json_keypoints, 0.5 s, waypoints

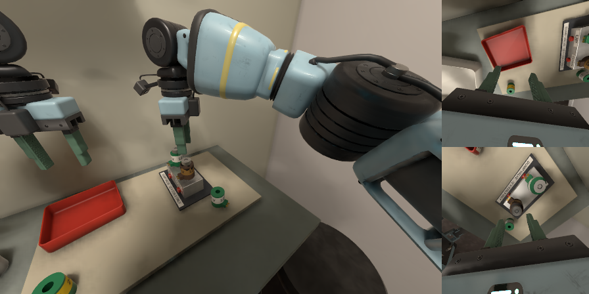R 587 14 182, 0 0 -100, 98 -18 0, 46. L 548 252 188, -1 0 -100, 0 -100 0, 60. Base. Camera 246 -17 365, 85 -16 -51, -19 -98 0
{"right": {"points": [586.9, 13.6, 301.6, 554.3, 19.6, 181.6, 619.3, 7.8, 181.6]}, "left": {"points": [548.8, 251.8, 308.1, 547.7, 211.6, 188.1, 547.5, 291.7, 188.1]}, "base": [0.0, 0.0, 0.000]}

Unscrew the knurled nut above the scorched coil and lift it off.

{"right": {"points": [592.4, 16.4, 251.5, 561.0, 27.3, 131.5, 623.4, 5.6, 131.4]}, "left": {"points": [548.4, 251.4, 308.0, 547.4, 211.3, 188.1, 547.1, 291.3, 188.0]}, "base": [-0.2, -0.1, 0.000]}
